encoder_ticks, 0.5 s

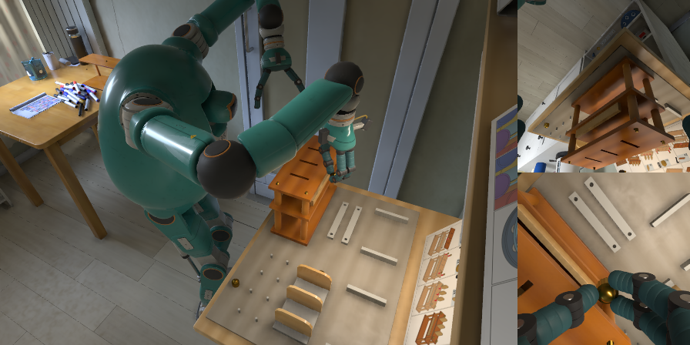R joints 92 73 -66 103 -78 97 -66, 450 -262 219, 2 -1 -100, 46 -89 1, 8, tips 0 -13 144, 12 12 146, -12 13 146. L joints 112 71 -80 133 -72 53 97, 328 34 250, 12 -48 -87, 98 20 3, 126, tips 0 75 145, 12 -74 147, -12 -74 147. Torso joints 484. Base. Camera 323 -867 753, -6 75 -66, 100 4 -5
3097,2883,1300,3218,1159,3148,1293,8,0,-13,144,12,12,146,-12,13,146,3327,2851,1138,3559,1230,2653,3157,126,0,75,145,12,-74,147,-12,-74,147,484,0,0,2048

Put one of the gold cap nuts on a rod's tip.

3154,2696,1317,3137,1143,3181,753,0,0,-3,140,12,3,142,-12,4,142,3328,2852,1139,3560,1231,2654,3157,126,0,75,145,12,-74,147,-12,-74,147,483,0,0,2048
